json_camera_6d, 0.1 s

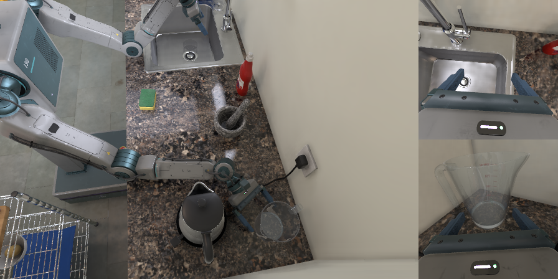R 183 267 823, 62 78 1, -73 59 -34, 110. L -29 -542 1104, 44 34 83, 17 88 -44, 110. Camera 889, 5 -46 -89
{"right": {"position": [0.183, 0.267, 0.823], "rotation": [0.277, -0.202, -0.939, -0.735, 0.586, -0.343], "gripper": 0.110}, "left": {"position": [-0.029, -0.542, 1.104], "rotation": [0.885, -0.331, -0.328, 0.165, 0.881, -0.443], "gripper": 0.110}}

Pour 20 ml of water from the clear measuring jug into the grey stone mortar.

{"right": {"position": [0.188, 0.279, 0.834], "rotation": [0.277, -0.201, -0.939, -0.734, 0.587, -0.342], "gripper": 0.110}, "left": {"position": [-0.029, -0.542, 1.105], "rotation": [0.885, -0.331, -0.328, 0.165, 0.881, -0.443], "gripper": 0.110}}
